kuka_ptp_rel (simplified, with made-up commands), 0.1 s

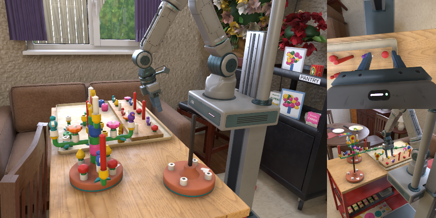R joints -10 28 -5 123 4 48 0, 398 40 138, -32 -2 -95, -5 100 -1, 56. Torso joints 589. Base. Camera 741 1062 493, -33 -89 -32, -94 33 4

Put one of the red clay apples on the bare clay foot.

PTP_REL {A1 -0.19, A2 1.56, A3 0.26, A4 -0.39, A5 0.26, A6 -1.20, A7 0.19}
